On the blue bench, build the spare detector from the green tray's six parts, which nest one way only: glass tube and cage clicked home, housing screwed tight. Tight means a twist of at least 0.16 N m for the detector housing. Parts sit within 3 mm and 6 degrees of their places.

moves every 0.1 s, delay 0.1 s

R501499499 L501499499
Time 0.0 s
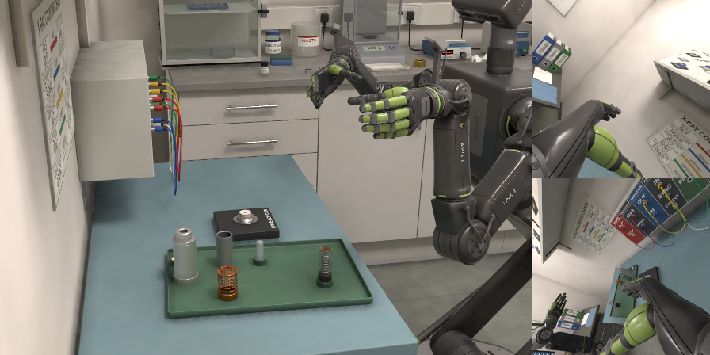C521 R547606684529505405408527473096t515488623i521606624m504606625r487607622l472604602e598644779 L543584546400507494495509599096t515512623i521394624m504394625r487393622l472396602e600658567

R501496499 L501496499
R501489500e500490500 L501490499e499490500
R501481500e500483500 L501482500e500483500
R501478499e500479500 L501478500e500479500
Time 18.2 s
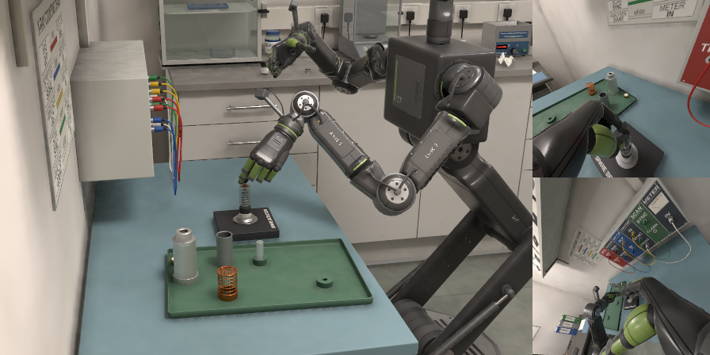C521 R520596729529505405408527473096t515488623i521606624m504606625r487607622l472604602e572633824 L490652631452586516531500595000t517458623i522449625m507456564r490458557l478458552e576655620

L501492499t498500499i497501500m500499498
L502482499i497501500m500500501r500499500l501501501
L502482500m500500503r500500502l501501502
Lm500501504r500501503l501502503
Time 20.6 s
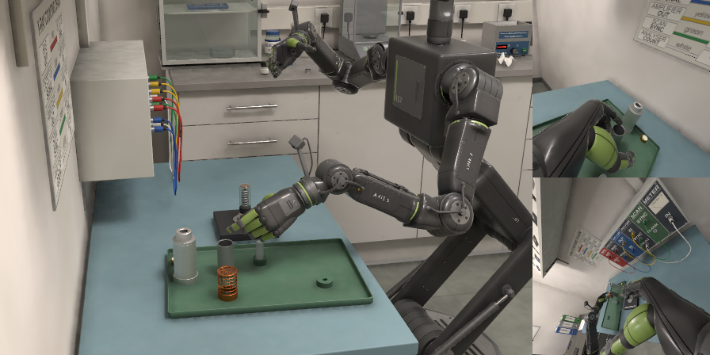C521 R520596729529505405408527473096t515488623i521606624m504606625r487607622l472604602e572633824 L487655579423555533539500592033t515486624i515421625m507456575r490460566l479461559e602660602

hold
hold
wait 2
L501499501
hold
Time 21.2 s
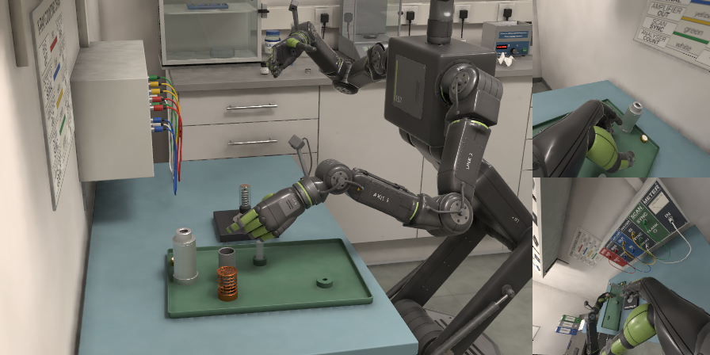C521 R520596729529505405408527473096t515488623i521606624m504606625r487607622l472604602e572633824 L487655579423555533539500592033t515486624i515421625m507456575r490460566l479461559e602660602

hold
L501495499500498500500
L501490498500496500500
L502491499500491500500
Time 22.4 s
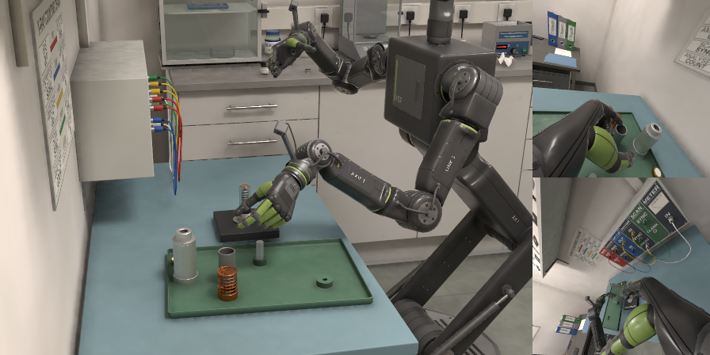C521 R520596729529505405408527473096t515488623i521606624m504606625r487607622l472604602e572633824 L489651576418555482478500598033t515486624i515421625m507456575r490460566l479461559e586664621

L501499497500476500500e479483497
L500500496500476500500e476480497
L500502495500477500500e474480502
L499503494500480500500e475482508
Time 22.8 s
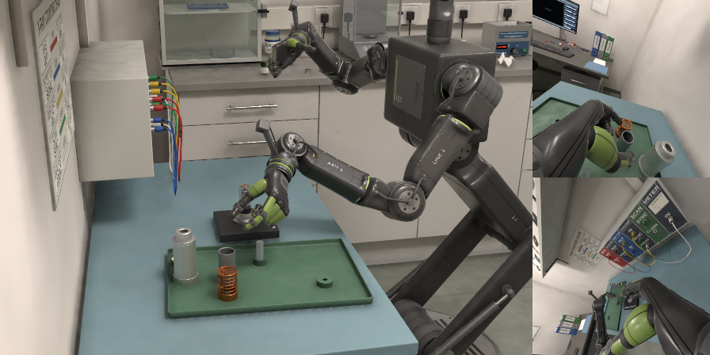C521 R520596729529505405408527473096t515488623i521606624m504606625r487607622l472604602e572633824 L489651573430554453444500583033t515486624i515421625m507456575r490460566l479461559e576656620

L498505494500484500500
L497506494501489500500
L497507494501494500500
L498505496500497500500
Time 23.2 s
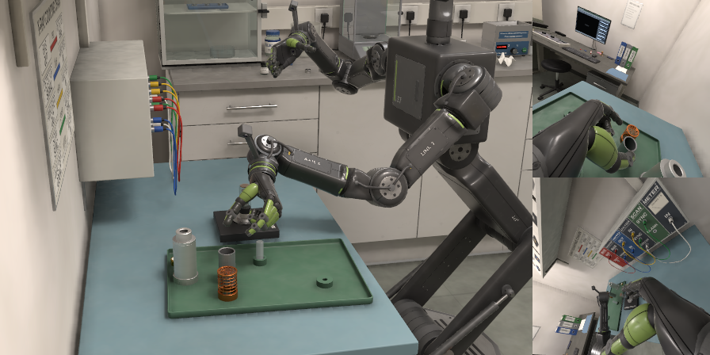C521 R520596729529505405408527473096t515488623i521606624m504606625r487607622l472604602e572633824 L488654570442554439428500569033t515486624i515421625m507456575r490460566l479461559e569650624

hold
hold
hold
L500504497t500497500i500503500m500500499
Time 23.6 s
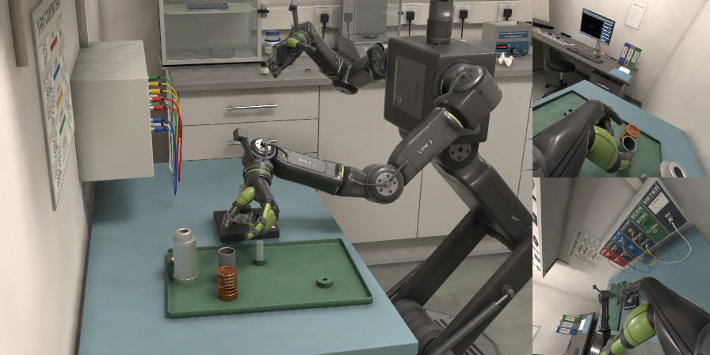C521 R520596729529505405408527473096t515488623i521606624m504606625r487607622l472604602e572634824 L488655570443554438427501568033t515486624i515421625m507456575r490460566l479461559e568650624

L498509494t501492500i501507500m500500498r500500498l500500499
L495514492t500497500i500503500m500500499r499500500l501500500
L494516491t500501500i500498500m500500501r500500501l500500501
L494514491r500500501l500500501
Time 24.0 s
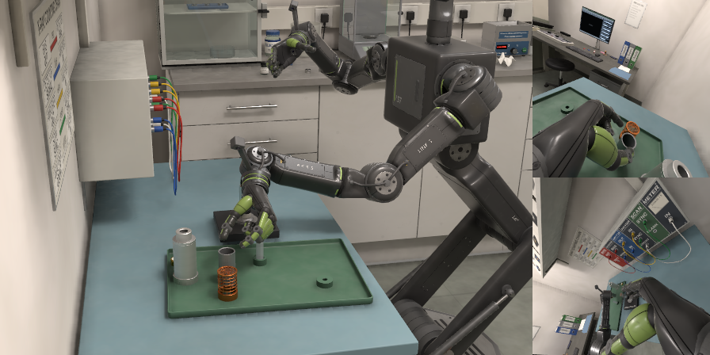C521 R520596729529505405408527473096t515488623i521606624m504606625r487607622l472604602e572634824 L485661567443554438427501568027t515482624i515424625m507456574r490460566l479461559e567649624

L495512493501501500500t500503500
L497510494
L498507495
L499503497
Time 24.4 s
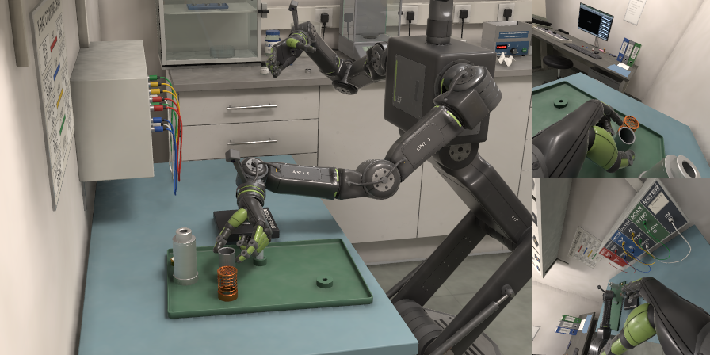C521 R520596729529505405408527473096t515488623i521606624m504606625r487607622l472604602e572634824 L483666564443555439427500569031t515485624i515422625m507456575r490460566l478461560e566647624

L500501498
hold
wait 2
Lt500494500i500505500
hold
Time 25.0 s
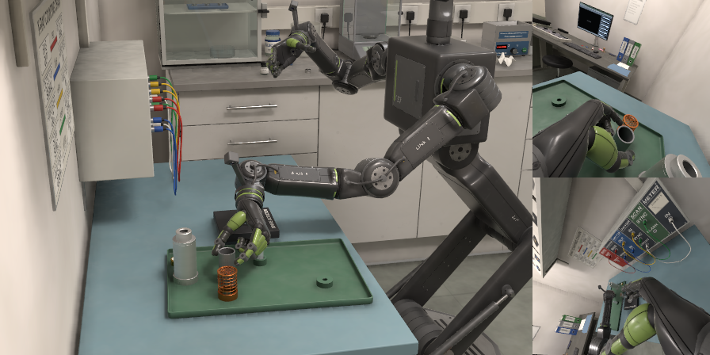C521 R520596729529505405408527473096t515488623i521606624m504606625r487607622l472604602e572634824 L483667564443555439427500569031t515485624i515422625m507456575r490460566l478461560e565646624

hold
L501499500t500496500i500504500
Lt500496500i500504500
Lt500496500
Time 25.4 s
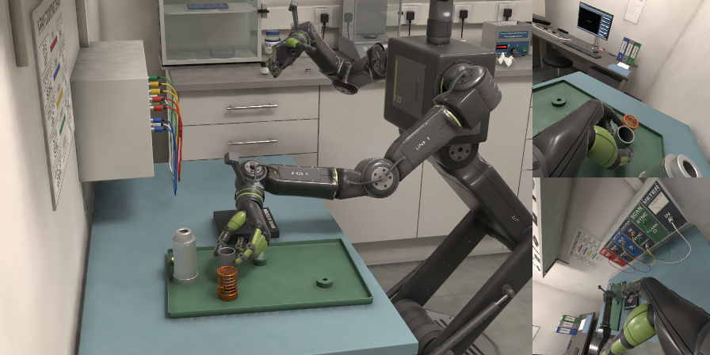C521 R520596729529505405408527473096t515488623i521606624m504606625r487607622l472604602e572634824 L483667564443555439427500569022t515479624i515428625m507456575r490460566l478461560e565646624

Lt500501500i500504500
hold
Li500504500
Lt500498500i499500500
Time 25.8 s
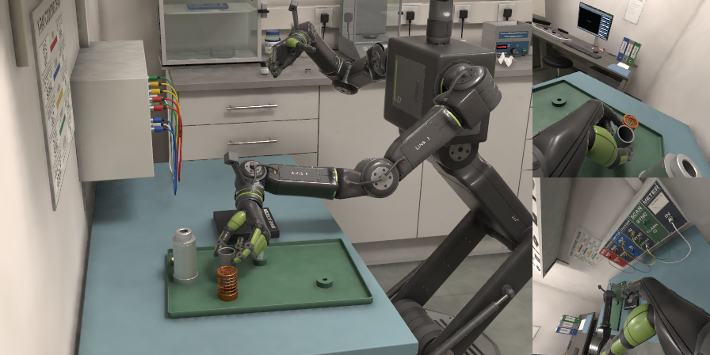C521 R520596729529505405408527473096t515488623i521606624m504606625r487607622l472604602e572634824 L483667564443555439427500569020t515479625i515431625m507456575r490460566l478461560e565646624

Lt500492499i500505499m500500498r500500499l501500499
Lt501487497i501510497m500500497r500500497l501500497
Lt501485497i502513497m500500497
Li502513497m500500497r500500497l501500497
L502495499t501486497i502514497m500500497r500500497l501500497
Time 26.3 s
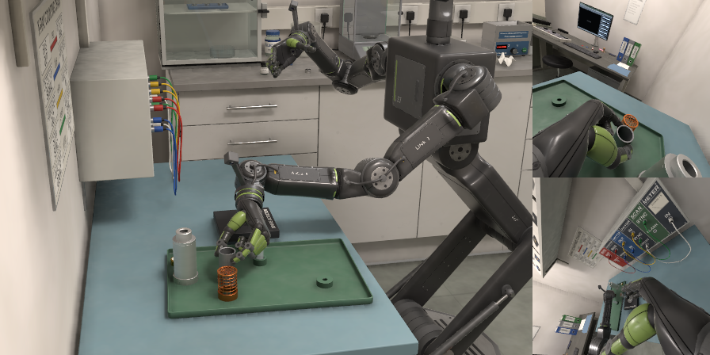C521 R520596729529505405408527473096t515488623i521606624m504606625r487607622l472604602e572634824 L483667564443555439427500569017t515476624i515432625m507456571r490460563l479461557e565646624

L502487499m500500497
L502480505500503501500m500500497r500500497l500500498
L503474517500509501500m500500497r500500497l500500498
L505473528499515500500
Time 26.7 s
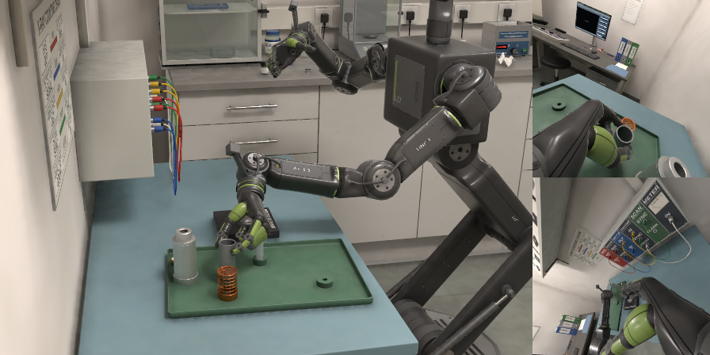C521 R520596729529505405408527473096t515488623i521606624m504606625r487607622l472604602e572634824 L483659568439555443432500573017t515476624i515433625m507456567r490460560l479461554e568649624

L507473537499520500500m500500497r500499498l500499498e525521490
L508474542500524500500e525518487
L507474543500525500500m500500497r500499498e521515492
L506474543500525500500e516511495
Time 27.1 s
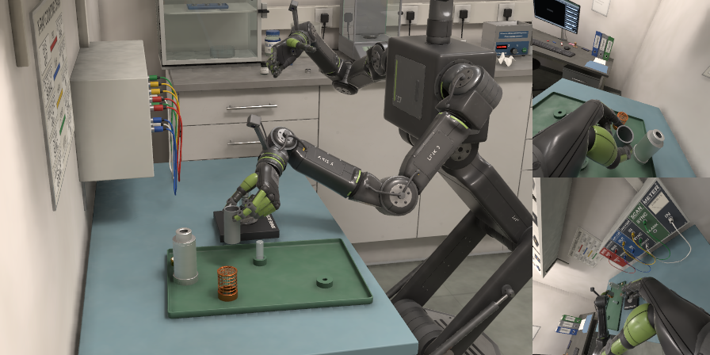C521 R520596729530505405408527473096t515488623i521606624m504606625r487607622l472604602e572634824 L485648586423555467460500592017t515476624i515433625m507456564r490459557l479460552e578658620

L506474543500525500500m500499498r499499499l500499499e512507494
L505474543500525500500e509504494
L505475543500525500500e506501495
L505477543500525500500t502486497r500498499l500499500e504500496
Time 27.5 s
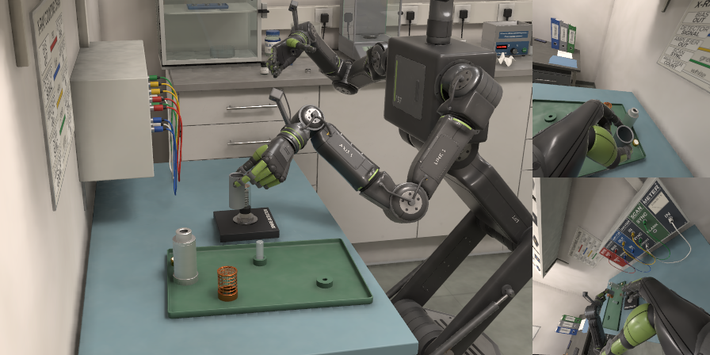C521 R520596729529505405408527473096t515488623i521606624m504606625r487607622l472604602e572633824 L487637607417555497497500600017t515476624i515433625m507455563r490459556l478459551e583660618

L505479544500525500500e502499496
L505484541500524501500e502499496
L504492536500521501500e504501497
L503501526500516500500
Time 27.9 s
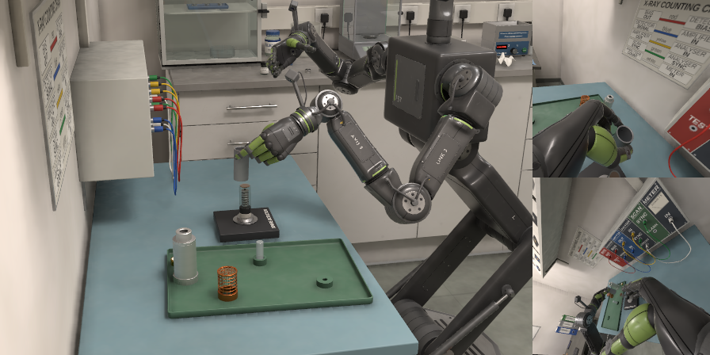C521 R520596729529505405408527473096t515488623i521606624m504606625r487607622l472604602e572633824 L489631626420555526531501595017t515476624i515433625m507455562r490457556l478458551e584660616

L502508513501509500500
L501510504
L501506500500501500500
L501502500
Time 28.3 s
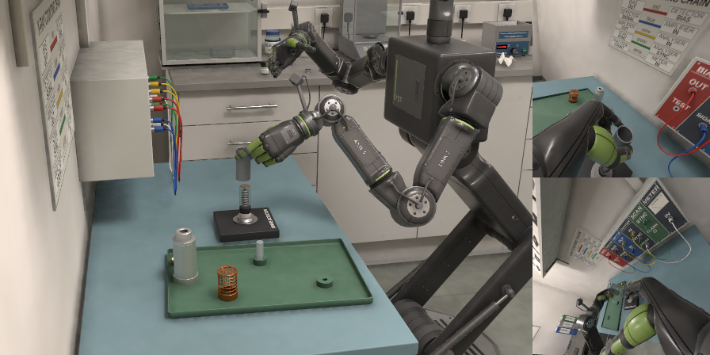C521 R520596729529505405408527473096t515488623i521606624m504606625r487607622l472604602e572633824 L489635630423555533539500592017t515476624i515433625m507455562r490457556l478458551e586662617

hold
hold
hold
hold
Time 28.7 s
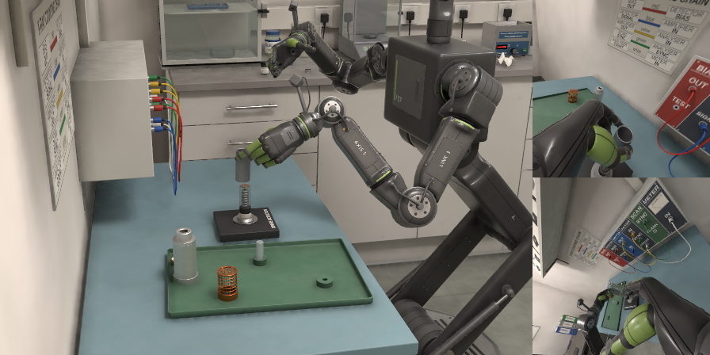C521 R520596729529505405408527473096t515488623i521606624m504606625r487607622l472604602e572633824 L489635630423555533539500592017t515476624i515433625m507455562r490457556l478458551e587662617

hold
L502498498
hold
hold
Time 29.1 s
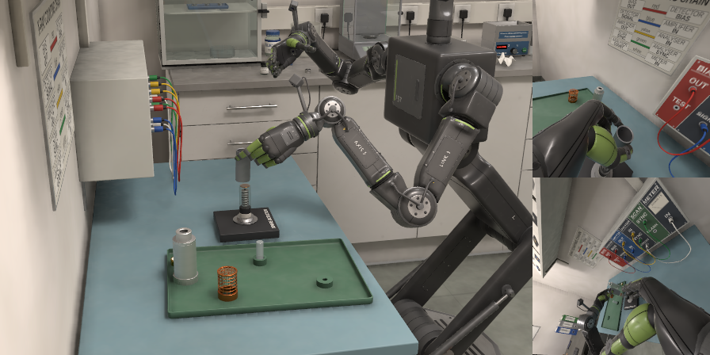C521 R520596729529505405408527473096t515488623i521606624m504606625r487607622l472604602e572633824 L489635630423555533539500592017t515476624i515433625m507455562r490457556l478458551e587662616

L501499499
hold
L502499499
L504499500
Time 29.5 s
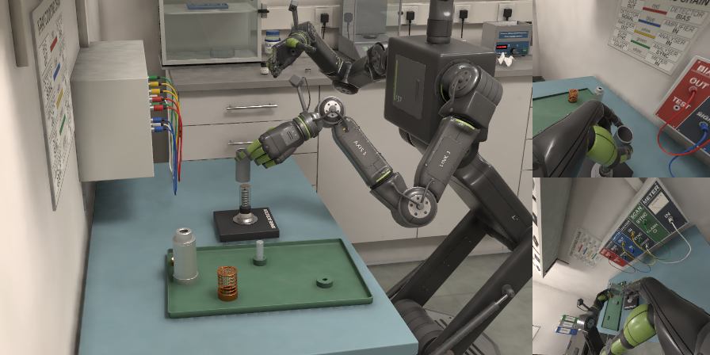C521 R520596729529505405408527473096t515488623i521606624m504606625r487607622l472604602e572633824 L489635630423555533539500592017t515476624i515433625m507455562r490457556l478458551e587662616

L506499500
L505498500
L503498500
hold
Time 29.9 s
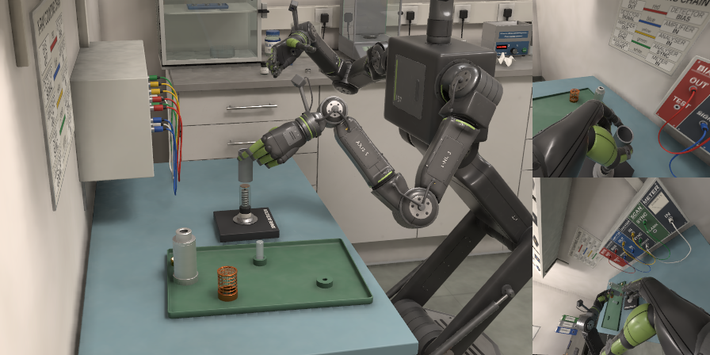C521 R520596729529505405408527473096t515488623i521606624m504606625r487607622l472604602e572633824 L490635630423555533539500592017t515476624i515433625m507455562r490457556l478458551e588662616

Lt503486497
hold
hold
L500502501500500499500
